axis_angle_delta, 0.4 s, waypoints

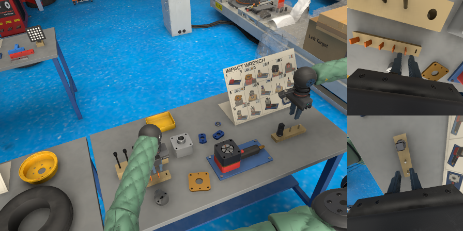R 564 -230 134, 0 0 -100, 98 -19 0, 24. L 704 432 81, 0 0 -100, -19 -98 0, 18. Camera 3 675 1035, 66 -33 -67, -52 -85 -9

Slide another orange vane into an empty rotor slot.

right position: 0.0 0.0 0.0
left position: 0.0 0.0 -2.1
